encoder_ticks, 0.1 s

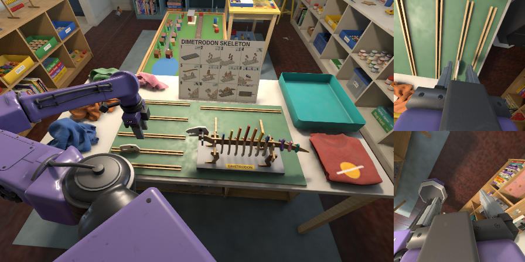R joints 153 6 -53 80 47 -94 -27, 416 -569 379, 0 0 -100, 0 -100 0, 94. L joints 75 128 93 128 -60 -93 -18, 249 519 143, 0 0 -100, -73 -69 0, 35. Torso joints 724. Base. Head 47 50. Camera 102 57 675, 43 47 -77, 74 -68 0
3785,2118,1442,2959,2582,974,1745,94,2905,3504,3110,3509,1364,990,1840,35,724,0,0,2048,2587,2620

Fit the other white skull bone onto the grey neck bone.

3785,2117,1442,2960,2581,975,1745,94,2932,3543,2989,3467,1273,1080,1722,35,724,0,0,2048,2586,2620
